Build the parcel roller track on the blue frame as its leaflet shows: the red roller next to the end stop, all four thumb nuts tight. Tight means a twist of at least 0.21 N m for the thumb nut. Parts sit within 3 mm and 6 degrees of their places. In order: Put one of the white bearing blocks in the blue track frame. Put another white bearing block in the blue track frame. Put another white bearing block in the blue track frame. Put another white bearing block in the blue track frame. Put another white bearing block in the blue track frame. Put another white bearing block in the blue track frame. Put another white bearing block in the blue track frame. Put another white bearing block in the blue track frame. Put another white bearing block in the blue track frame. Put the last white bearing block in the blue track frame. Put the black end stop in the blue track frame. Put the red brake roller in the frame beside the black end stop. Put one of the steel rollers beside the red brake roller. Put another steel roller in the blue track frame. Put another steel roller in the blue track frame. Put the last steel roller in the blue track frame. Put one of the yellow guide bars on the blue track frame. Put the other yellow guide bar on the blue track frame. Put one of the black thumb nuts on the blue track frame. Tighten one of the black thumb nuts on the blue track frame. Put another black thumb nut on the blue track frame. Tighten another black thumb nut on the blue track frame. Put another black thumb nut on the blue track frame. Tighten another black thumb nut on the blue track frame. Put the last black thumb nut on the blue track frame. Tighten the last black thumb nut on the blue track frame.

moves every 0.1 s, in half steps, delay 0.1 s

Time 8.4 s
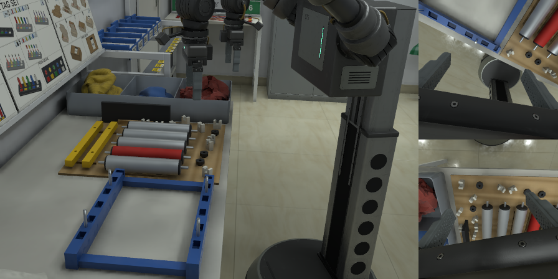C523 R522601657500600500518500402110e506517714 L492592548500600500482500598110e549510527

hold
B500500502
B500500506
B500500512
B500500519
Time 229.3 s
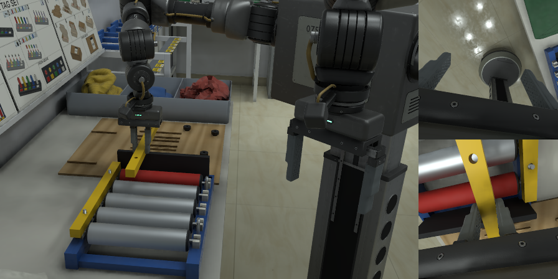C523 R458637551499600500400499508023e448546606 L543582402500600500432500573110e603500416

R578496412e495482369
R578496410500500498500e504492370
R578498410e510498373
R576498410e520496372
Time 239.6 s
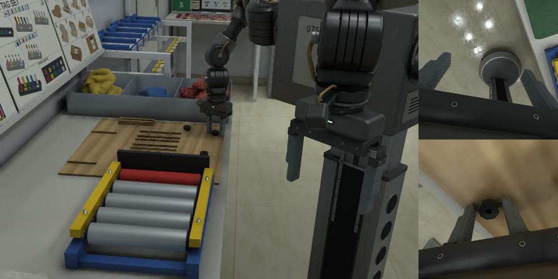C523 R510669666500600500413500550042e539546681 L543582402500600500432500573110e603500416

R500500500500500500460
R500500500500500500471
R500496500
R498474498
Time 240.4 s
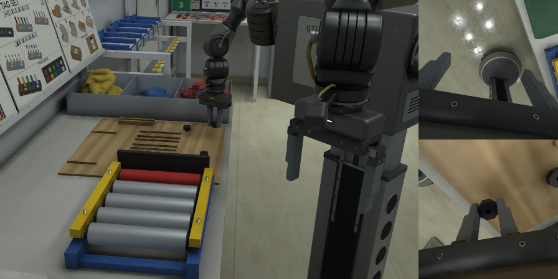C523 R509658664500600500413500550027e540539680 L543582402500600500432500573110e603500416

R454424432500488500500
R442444417498484500500
R437462410498482500500
R434478402500480500500
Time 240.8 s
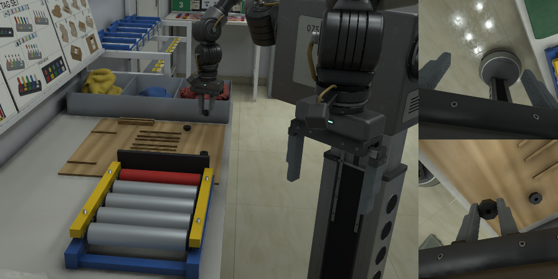C523 R499644650500600500410500543027e531527678 L543582402500600500432500573110e603500416

R434488402500480500500e388524480
R433494400500482500500
R434496402500484500500
R434498402500484500500
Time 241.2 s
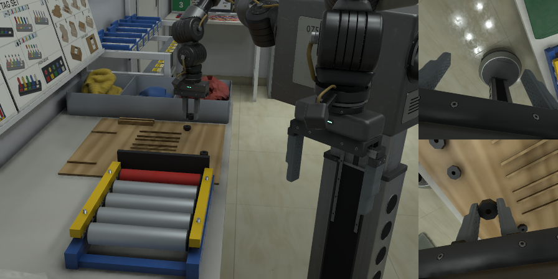C523 R486641631500600500405500531027e510530674 L543582402500600500432500573110e603500416

R434498402500482500500
R433498400500482500500
R435498400500482500500
R439498398500484500500
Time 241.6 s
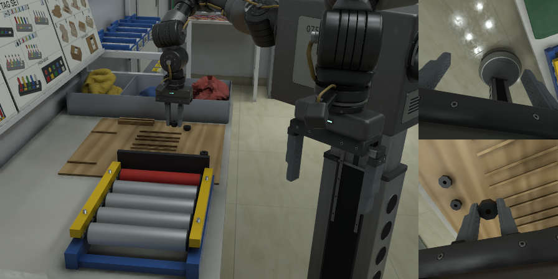C523 R473641612500600500402500519027e488540665 L543582402500600500432500573110e603500416

R445498395500484500500
R452498392500482502500
R460498391500482502500e418558407
R471498399500482500500e428532407
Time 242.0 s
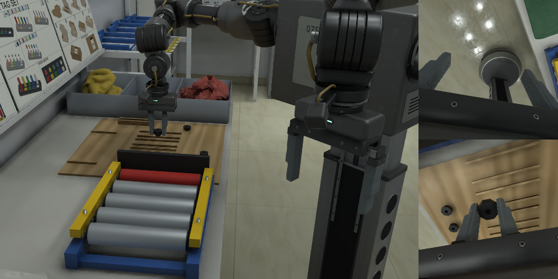C523 R463641591500600500400500508027e470554650 L543582402500600500432500573110e603500416

R479496412500484500500e441510415
R488496417500486500500e447496415
R493496406500484502500e448494404
R497496391500482502500e445480387
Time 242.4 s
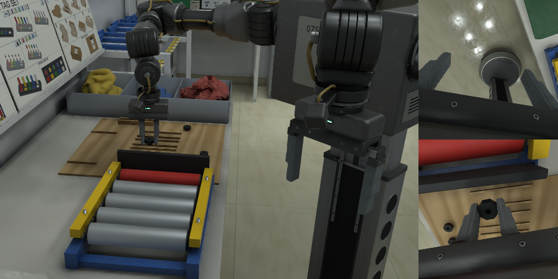C523 R459640570500600500400500496027e455558628 L543582402500600500432500573110e603500416

R507498382500478500500e450470374
R513496381500474500500e457462367
R526494383498472500500e471452369
R532496386498470500500e480446363
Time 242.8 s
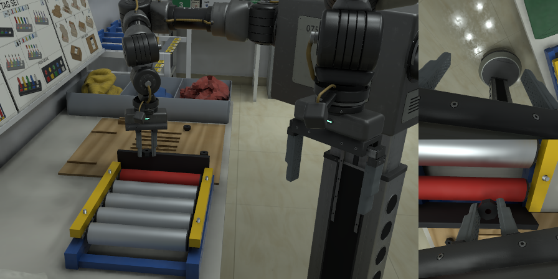C523 R461639547500600500402500479027e447551602 L543582402500600500432500573110e603500416

R539496391500472500500e491458366
R546494394500472500500e500476373
R552496396500474500500e508488376
R556496397498474500500
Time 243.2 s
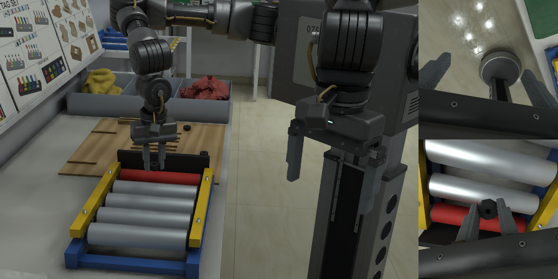C523 R469639528500600500407500463027e446545581 L543582402500600500432500573110e603500416

R562498400500474500500
R567496404500474498500
R571496405500476500500
R572496407498478500500
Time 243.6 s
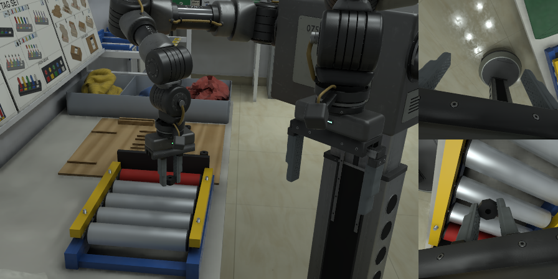C523 R481638509500600500415500447027e450545558 L543582402500600500432500573110e603500416

R570496413498478500500
R564496424500480498500e550482412
R550498440500484500500e544472429
R533498459500490500500e535476450
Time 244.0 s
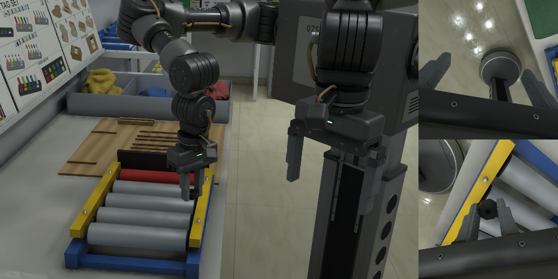C523 R494638492500600501424500435027e459544538 L543582402500600500432500573110e603500416

R517498479
R507498493
R500498500498500500500
R500500500
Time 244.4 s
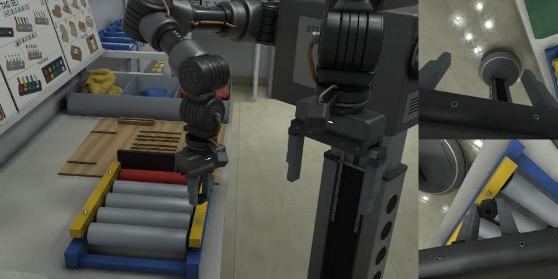C523 R498637488500600500426500433027e464541531 L543582402500600500432500573110e603500416

hold
hold
R500504500
R498522502
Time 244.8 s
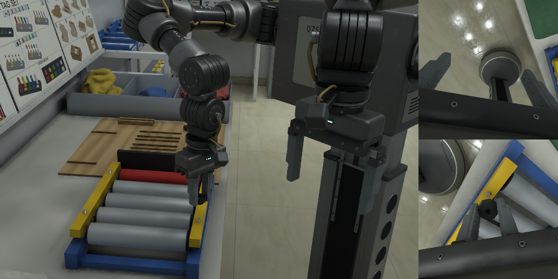C523 R498637488500600500426500433027e464541531 L543582402500600500432500573110e603500416

R498542502
R500548502
R500540500
R500526500
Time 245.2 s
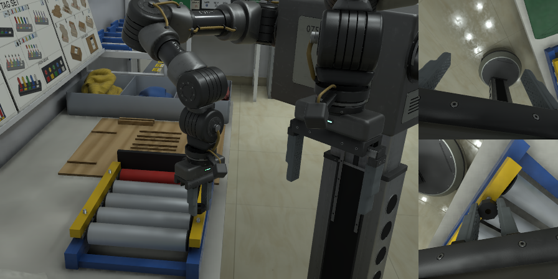C523 R497646488500600500426500433027e464547530 L543582402500600500432500573110e603500416

R500518500
R500514502
R500514502500506500500
R500510500500542500500
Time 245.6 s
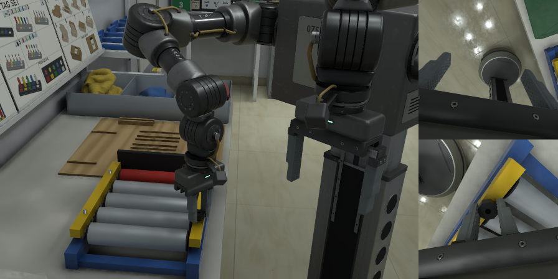C523 R497649488500600500426500433027e464549530 L543582402500600500432500573110e603500416

R502506500500582500500
R502506500500606498500
R502506500500612500500
R502506500500614500500e498520502
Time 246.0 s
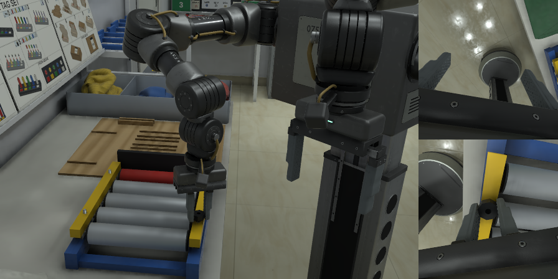C523 R497649488500600500402500480027e464553531 L543582402500600500432500573110e603500416

R502506500500614500500
R502506500500612500500e502500498
R502506500500612500500
R502506500500612500500e502502498
